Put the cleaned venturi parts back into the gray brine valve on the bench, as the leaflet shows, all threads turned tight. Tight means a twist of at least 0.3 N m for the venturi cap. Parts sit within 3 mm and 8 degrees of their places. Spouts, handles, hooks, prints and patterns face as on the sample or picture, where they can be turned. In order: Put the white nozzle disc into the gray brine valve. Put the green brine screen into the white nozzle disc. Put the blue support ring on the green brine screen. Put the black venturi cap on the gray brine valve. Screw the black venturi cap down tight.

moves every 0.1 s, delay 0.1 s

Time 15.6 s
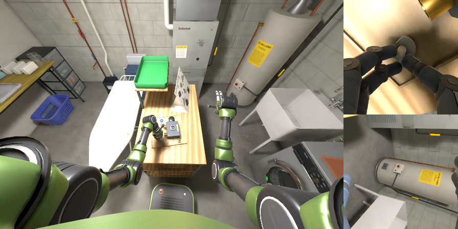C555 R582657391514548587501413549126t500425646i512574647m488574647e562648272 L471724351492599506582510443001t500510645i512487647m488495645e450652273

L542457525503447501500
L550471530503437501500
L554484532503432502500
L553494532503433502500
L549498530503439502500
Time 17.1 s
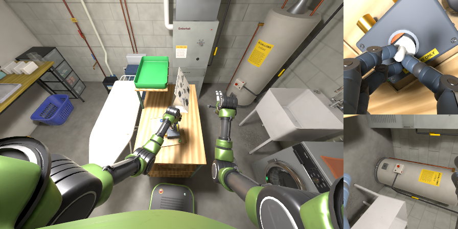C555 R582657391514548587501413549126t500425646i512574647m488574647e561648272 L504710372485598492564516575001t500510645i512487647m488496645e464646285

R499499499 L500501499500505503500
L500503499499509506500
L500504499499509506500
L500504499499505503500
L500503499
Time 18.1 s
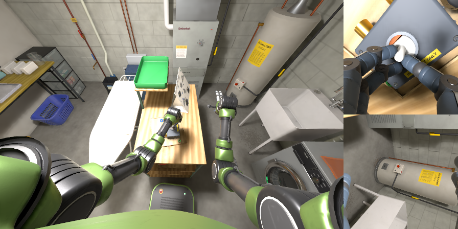C555 R581657391514548587501413549126t500425646i512574647m488574647e561648272 L504713372481598493570518569001t500510645i512488647m488496645e465645286

hold
hold
L499499499500500499500
hold
hold
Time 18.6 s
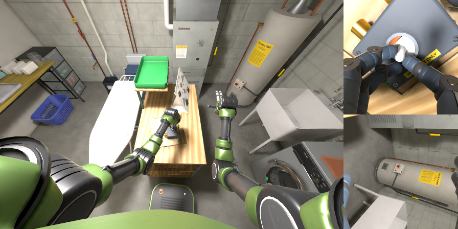C555 R581657391514548587501413549126t500425646i512574647m488574647e561648272 L503713372487599493571514569001t500510645i512488646m488496645e463646285

L500502498500501500500
L500504498500503500500
L500505498500504500500
L499504499
hold
L499501499500501500500
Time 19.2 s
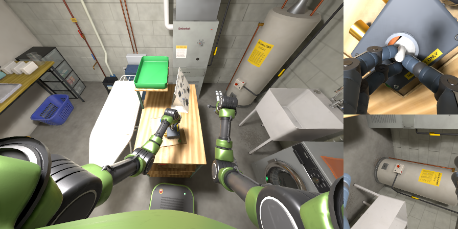C555 R581657391514548587501413549126t500425646i512574647m488574647e561648272 L503714372486599494573514567001t500510645i512488646m488496645e463646285

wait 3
Lt500499500i500503499
Lt500501500i500501500
L500500498t500502500i500499500m500498500
Lt500503500i500497500m500497500
Lt500504500i500496500m500495500
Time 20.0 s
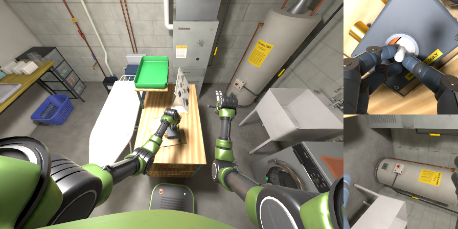C554 R582657391514548587501413549126t500425646i512574647m488574647e561648272 L503715372486599494574514566003t500511645i512487647m488496645e463646285

Lt500508500i500492500m500488501
Lt500516500i500485500m500480501
Lt500520501i500481500m500476501
Li500487500m500481501
hold
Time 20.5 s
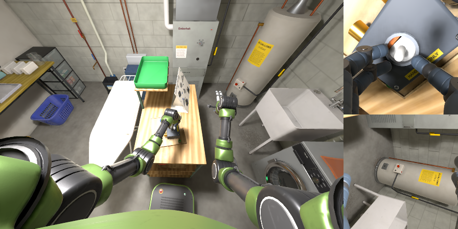C555 R581657391514548587501413549126t500425646i512574647m488574647e561648272 L503715372486599494574514566034t500526645i512473647m488477646e463646285

Lt500504500m500495500
hold
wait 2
L499498499
L499497499
L501495496500502499500
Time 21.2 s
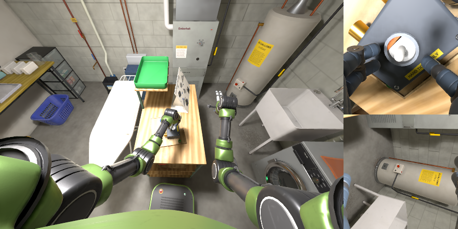C555 R581657391514548587501413549126t500425646i512574647m488574647e561648272 L503715372486599494574514566052t500535646i512466647m488466647e463646285

L504491490501506498500
L510487479501514497500
L518485465501524495500
L524488455501532493500
L527494449501536492500
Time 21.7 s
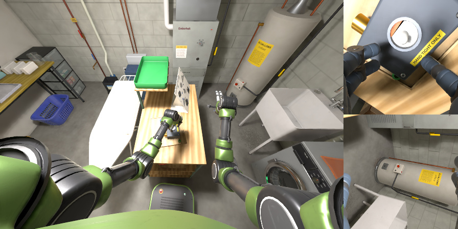C555 R581657391514548586501413549126t500425646i512574647m488574647e561648272 L506712368488599496580512558052t500535646i512466647m488466647e461649280

L524504455500532492500
L518516466499525494500
L511526480499515496500
L505535490
L501534496
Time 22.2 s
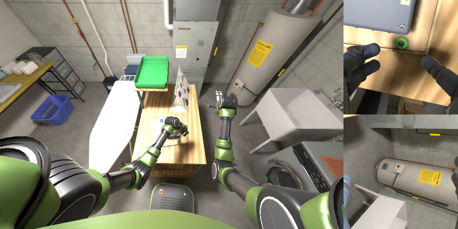C554 R582657391514548587501413548126t500425646i512574647m488574647e561648273 L516713350497600500599503516052t500535646i512466647m488466647e458652271

L499527498
L499516499500500500500
hold
hold
hold
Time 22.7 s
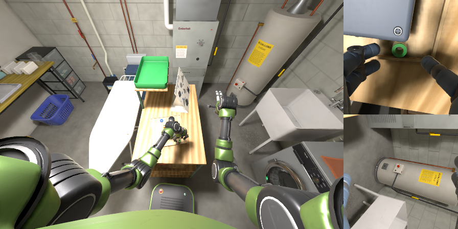C554 R581657391514548587501413549126t500425646i512574647m488574647e561648272 L517725348498600500599502513052t500535646i512466647m488466647e459652272

L500506499t500495500i500504500m500504500
L500512499i500505500m500505500
L499516499t500495500i500505500m500505500
L499515499t500494500i500505500m500505500
L499511499t500494500i500505500m500505500
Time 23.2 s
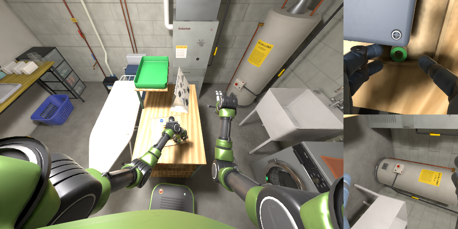C554 R581657391514548587501413549126t500425646i512574647m488574647e561648273 L517729348498600499599502513043t500530646i512470647m488470647e460651273

L500507499t500494500i500505500m500505500
L500503499t500494500i500505500m500505500
Lt500494500i500505500m500505500
Lt500494500i500505500m500505500
Lt500494500i500505500m500505500
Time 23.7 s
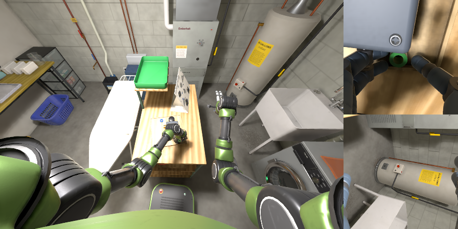C554 R581657391514548587501413549126t500425646i512574647m488574647e561648273 L517732348498600500599502513027t500521646i512478647m488477647e460651274

Lt500494500i500505500m500505500
Lt500494500i500506500m500505500
Lt500494500i500506500m500505500
Lt500499500i500501500m500505500
L499500499t500496498i500503498m500502499
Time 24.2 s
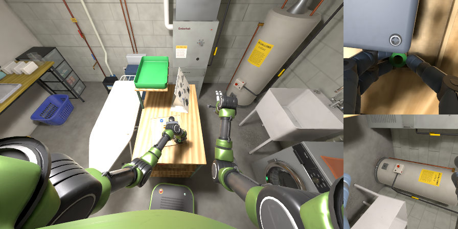C554 R581657391514548587501413549126t500425646i512574647m488574647e561648273 L517732348498600500599502513016t500515646i512482647m488483647e460651274

Lt500493497i500506498m500504498
Lt500489495i500508497m500506497
L500498500t500493497i500506498m500504498
L499492499
L499484499
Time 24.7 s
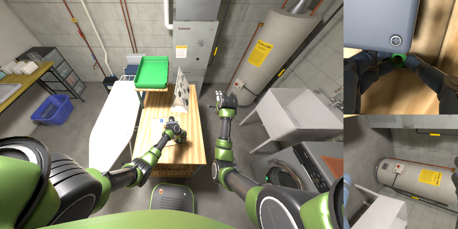C554 R581657391514548587501413549126t500425646i512574647m488574647e561648273 L517732348498600500599502513014t500514645i512482647m488484646e460651274

L498468500
L497454503
L493445511500501500500
L487445520t500493498i500507498m500505499
L480455533t500492497i500508497
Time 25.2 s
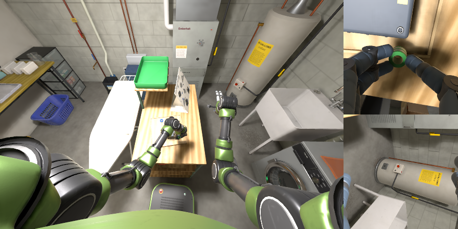C554 R581657391514548587501413549126t500425646i512574647m488574647e561648273 L516718350499600500599501512014t500514645i512482647m488484646e459652272

L474469541i500509497m500506498
L472485545499501500500
L474496542
L480502533500501500500
L486504521
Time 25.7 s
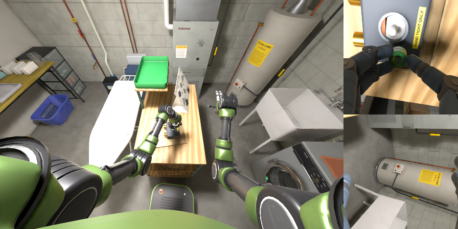C555 R582657391514548586501413549126t500425646i512574647m488574647e561648272 L505705368499600499599501511014t500514645i512482647m488484646e459648284

L492504510
L496503503
L499502500
hold
hold
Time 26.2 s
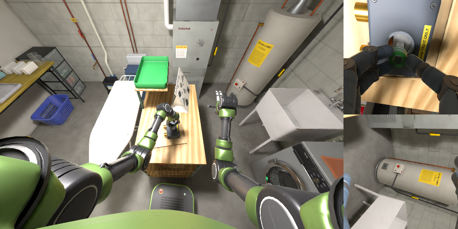C554 R581657391514548587501413549126t500425646i512574647m488574647e561648272 L502707373499600499599501511014t500514645i512482647m488484646e459645289

hold
L500499499
hold
L500500499501500502500
L501501499503500503500
L501502499
L500502498
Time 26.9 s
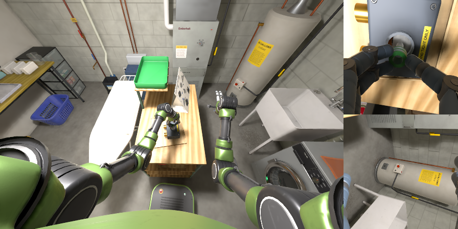C555 R582657391514548587501413549126t500425646i512574647m488574647e561648272 L503708373497600501599503511014t500514645i512482647m488484646e459646288

L500502499
L499503499
L499505499
L499507499
L500509499
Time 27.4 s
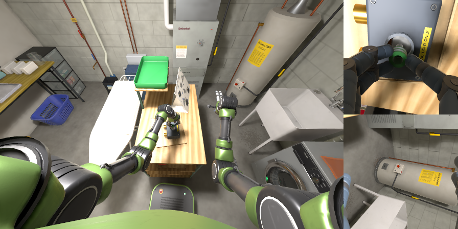C555 R581657391514548587501413549126t500425646i512574647m488574647e561648272 L503709373496600502599504511014t500514645i512482647m488484646e460646288

L500510499
L500511499
L499510499
L499508499
L499506499
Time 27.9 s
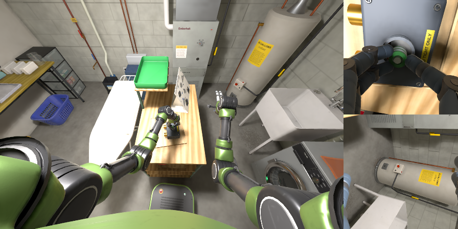C555 R581657391514548587501413549126t500425646i512574647m488574647e561648272 L503714373496600502599504511014t500514645i512482647m488484646e460645288

hold
hold
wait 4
L499499498
hold
hold
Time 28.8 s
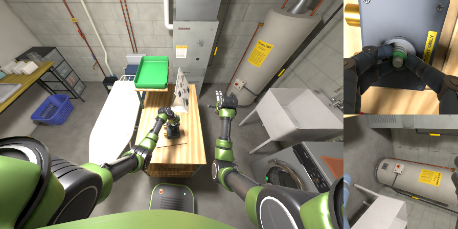C555 R581657391514548587501413549126t500425646i512574647m488574647e561648272 L503716373496600502599504511014t500514645i512482647m488484646e460645288

hold
Lt500494498i500507498m500504499
Lt500498499i500502499m500501499
Lt500501500i500499500m500499500
Lt500502500i500498500m500498500
Lt500504500i500497500m500497500
Lt500505500i500496500m500496500
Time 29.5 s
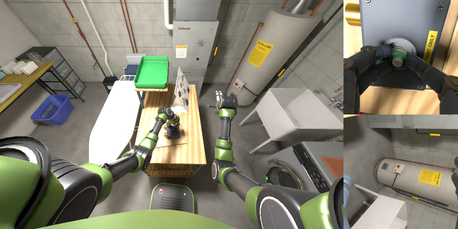C555 R582657391514548587501413549126t500425646i512574647m488574647e561648272 L503716373496600502599504511017t500515645i512480647m488482646e460645288

Lt500516500i500488500m500488500
Lt500526499i500482499m500481500
Lt500525499m500483500
Lt500513500i500490500
Lt500503500
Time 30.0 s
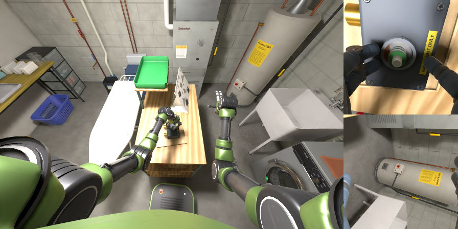C555 R581657391514548587501413549126t500425646i512574647m488574647e561648272 L503716372496600502599504511060t500541645i512464646m488464646e460645288

Lt500498501i500498500
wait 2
L499497500
L495493504
L489488510
L478479522
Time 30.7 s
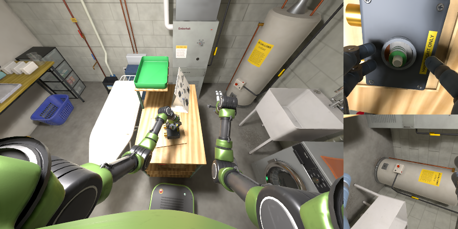C555 R581657391514548587501413549126t500425646i512574647m488574647e561648272 L502715373496600502599504511062t500541646i512461646m488462646e460645289

L467469532499499499500
L458461542
L454457546499499499500
L454457546499499499500
L457459542499499499500
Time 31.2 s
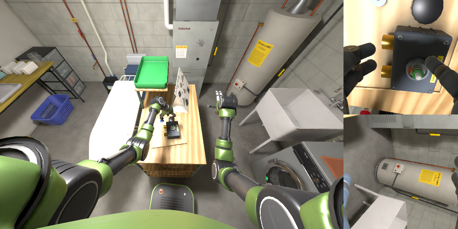C555 R582657391514548587501413549126t500425646i512574647m488574647e561648272 L488702387497600501599503512062t500541646i512461646m488461646e456640300

L467468532
L478478521
L488488510
L495494503500500500500
hold
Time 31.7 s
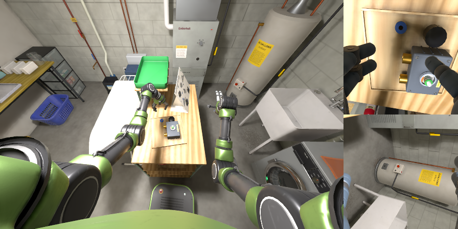C555 R582657391514548587501413549126t500425646i512574647m488574647e562648272 L475690401498600500599502513062t500541646i512461646m488461646e452630312

hold
hold
R500501499 L500501499
R500505499e500505502 L500506499e500504503
R500513499e500513502 L500513499e500512503
R500521499e500521502 L500521498e500520502
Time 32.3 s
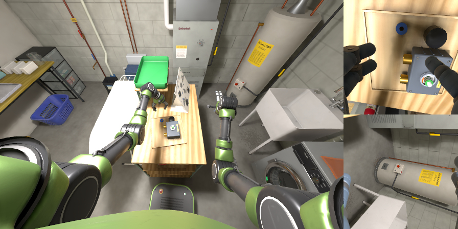C555 R582657391514548587501413549126t500425646i512574647m488574647e562649272 L475690401498600500599502513062t500541646i512461646m488461646e451630312

R500527499e500525501 L500527498e500523502
R500530499e500526500 L500530499e500523503
R500530499e500526500 L500529499e500523503
R500527499e500525501 L500526499e500523503
R500525498e500525502 L500525498e500523502
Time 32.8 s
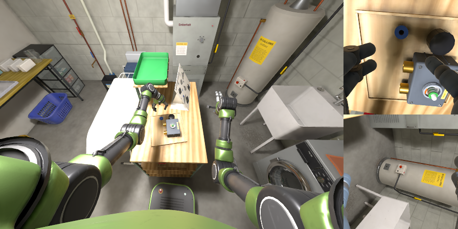C555 R582659391514548586501413549126t500425646i512574647m488574647e561649272 L475691401498600500599502513062t500541646i512461646m488461646e451630312

R499524498e500525502 L500525498e500523502
R499524498e500525502 L500524499e500523502
R499523499e500525503 L500523499e500523503
R500524499e500525503 L500523499e500523502
R500524499e500525502 L499524499e500523502
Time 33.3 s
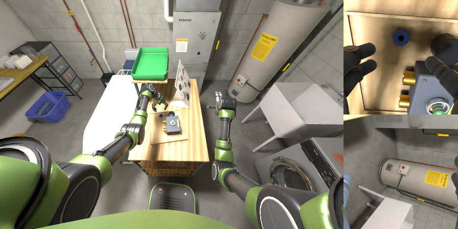C555 R581659391514548586501413549126t500425646i512574647m488574647e561649272 L475691401498600500599502513062t500541646i512461646m488461646e451630313

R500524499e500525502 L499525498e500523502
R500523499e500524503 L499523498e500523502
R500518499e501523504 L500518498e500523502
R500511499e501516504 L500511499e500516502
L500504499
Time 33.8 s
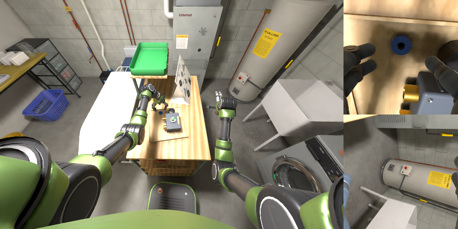C555 R582658391514548586501413549126t500425646i512574647m488574647e561649272 L475690401498600500599502513062t500541646i512461646m488461646e451630312

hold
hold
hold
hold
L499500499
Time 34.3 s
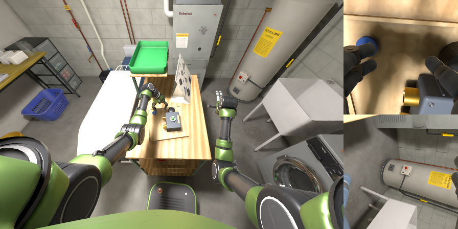C555 R582657391514548587501413549126t500425646i512574647m488574647e562648272 L475689401498600500599502513062t500541646i512461646m488461646e451630313

L494499498500499500500
L487499496500497500500
L476499494500495500500
L468500492500494500500
L469500493500494500500
L476500494
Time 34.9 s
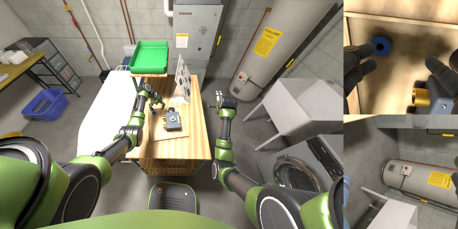C555 R582657391514548587501413549126t500425646i512574647m488574647e561648272 L468689400498600500598502517062t500541646i512461646m488461646e448632310

L486499496500497500500
hold
hold
hold
hold
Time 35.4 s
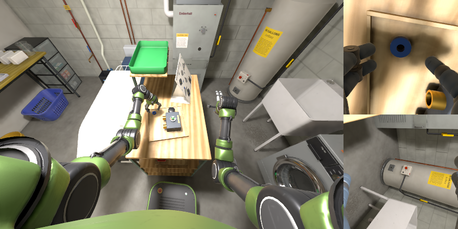C555 R582657391514548587501413549126t500425646i512574647m488574647e562648272 L461689398499600499598502522062t500541646i512461646m488461646e446634308

hold
L500507500t500495500i500505500m500505500
L500515500
L501520499500501500500t500495500i500505500m500505500
L501520499t500495500i500505500m500505500
L500516499t500495500i500505500m500505500
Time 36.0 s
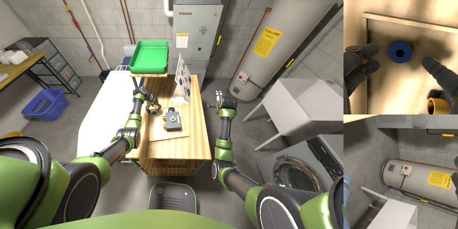C555 R582657391514548587501413549126t500425646i512574647m488574647e562648272 L462694399498600499598502522054t500536646i512465646m488466646e446634309

L500510499t500495500i500505500m500505500
L500505498t500495500i500505500m500505500
L500501498t500495500i500505500m500505500
Lt500494500i500505500m500505500
Li500505500m500505500
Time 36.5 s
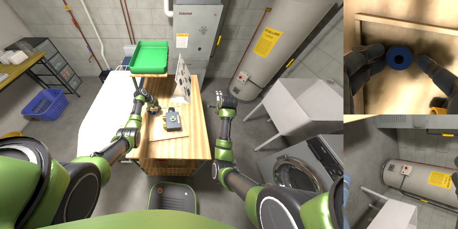C555 R582657391514548587501413549126t500425646i512574647m488574647e562648272 L462698399499600499598501521040t500529646i512472647m488473646e446633309

Lt500494500i500505500m500505500
Lt500494500i500505500m500505500
Lt500494500i500505500m500505500
Lt500494499i500505500m500505500
Lt500498499i500502500m500505500
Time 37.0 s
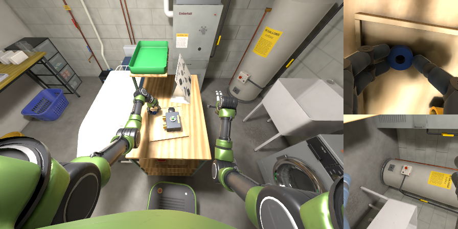C555 R582657391514548587501413549126t500425646i512574647m488574647e562648272 L462698399499600500598501521027t500523646i512479647m488480647e446633309

Lt500496498m500501499
Lt500493498i500504499m500503499
L501499499t500491497i500505498
L507493495t500492498m500504499
L515484489500499500500
L532468478500498500500i500506498m500505498
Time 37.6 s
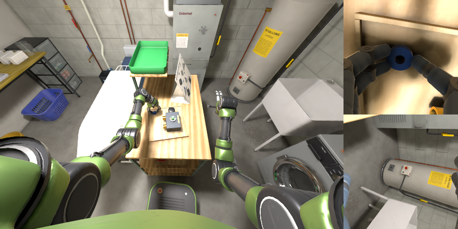C555 R582657391514548586501413549126t500425646i512574647m488574647e562648272 L462698398498600499598502521025t500521645i512479647m488480647e446634308

L547453469501498500500
L560444460501497500500m500506498
L565444456500497500500t500492498i500507498
L566456456500497500500m500507498
L560471459499497500500
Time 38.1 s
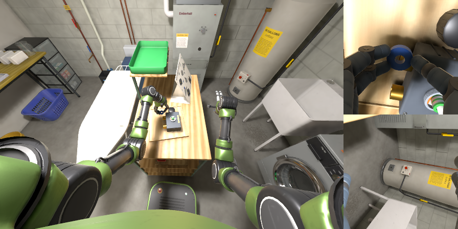C555 R582657391514548587501413549126t500425646i512574647m488574647e562648272 L479681387498600501597502524025t500521645i512479646m488480646e454642297

L547488468i500508498
L532498479
L516503488500499500500
L506504495
hold
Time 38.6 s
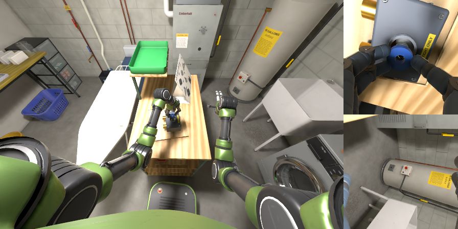C555 R582657391514548587501413549126t500425646i512574647m488574647e561648273 L501673373498600500596502527025t500521645i512479646m488480646e460644290

hold
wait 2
L500500499
L500501499499500500500
L500502499
L500503500
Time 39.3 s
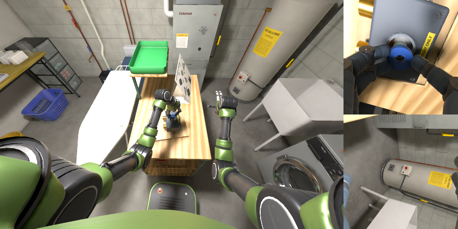C555 R582657391514548587501413549126t500425646i512574647m488574647e561648273 L502674373498600500596502528025t500521645i512479647m488480646e460645290

L500503500
L500503499
L499504499
L499505499
L499506499
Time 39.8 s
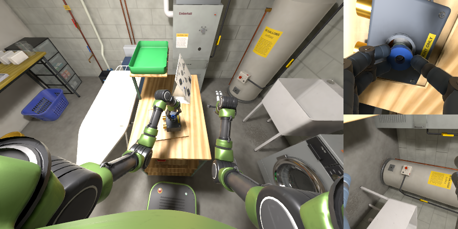C555 R582657391514548587501413549126t500425646i512574647m488574647e561648272 L502675373498600499596502528025t500521645i512479647m488480646e460645290

L500505499
hold
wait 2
Lt500494498i500506498m500505498
Lt500498500i500502500m500502500
Lt500501500i500499500m500499500
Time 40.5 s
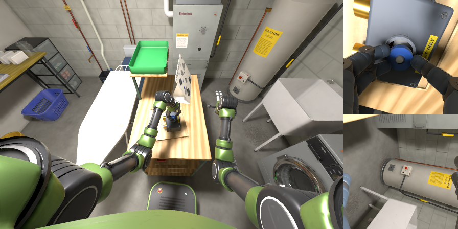C555 R582657391514548587501413549126t500425646i512574647m488574647e561648273 L502677373498600499596503528025t500522645i512479647m488480646e460645290

Lt500502500i500498500m500498500
Lt500503500i500497500m500496500
Lt500504500i500496500m500495500
Lt500512500i500488500m500488500
Lt500519500i500481500m500481500
Lt500525500i500475500m500475500
Lt500520500i500480500m500479500
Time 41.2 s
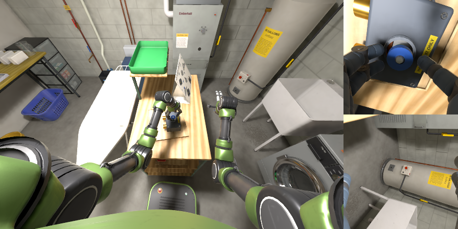C555 R582657391514548587501413549126t500425646i512574647m488574647e561648272 L502677373498600499596503528048t500534646i512468647m488469647e460645290

hold
hold
hold
L499498499
L499497500
L499493506500500501500
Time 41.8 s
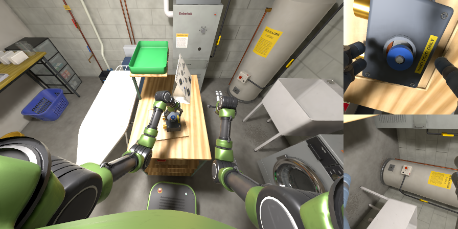C555 R582657391514548587501413549126t500425646i512574647m488574647e561648272 L502677373498600499596503528088t500553646i512448647m488448647e460645290

L498491515500500503500
L497494532499500505500
L496503546498499508500
L496515555497499509500
L496525556497499509500
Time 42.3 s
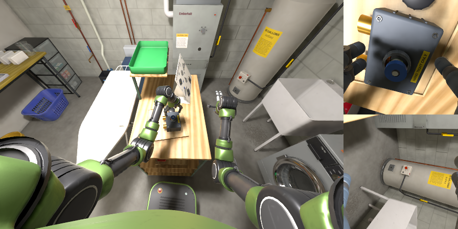C554 R582657391514548587501413549126t500425646i512574647m488574647e562648273 L501676383492600498596508528088t500553646i512448647m488448647e463639299

L496526545498499507500
L496521532500499505500
L497512517
L498505507501500501500
hold
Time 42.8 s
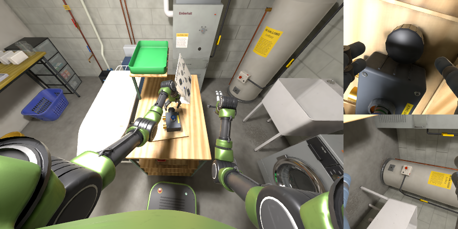C555 R581657391514548586501413549126t500425646i512574647m488574647e561648272 L499685401482598494594519529088t500553646i512448647m488448647e467623316

hold
hold
L499507499t500499500i500501500m500502500
L499515499t500496500i500504500m500505500
L499520499
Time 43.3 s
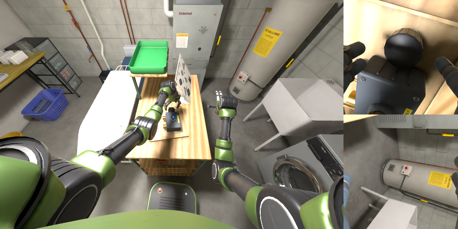C555 R582657391514548587501413549126t500425646i512574647m488574647e561648272 L499687402482598494594519529088t500553646i512448647m488449647e467622317

L500520499t500496500i500504500m500505500
L500515499t500496500i500504500m500505500
L500510498t500496500i500504500m500505500
L499504498t500496500i500504500m500505500
Lt500496500i500504500m500505500
